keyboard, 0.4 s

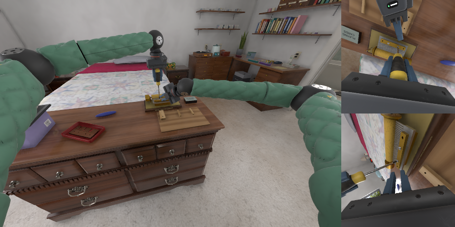R -52 348 658, -61 58 54, 43 82 -38, 14. L -80 244 708, 0 100 0, -93 0 -36, 29. Base. Head -6 35. Camera 461, 0 58 81, 100 0 0

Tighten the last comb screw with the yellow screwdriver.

L> d1 s1 q46 x29
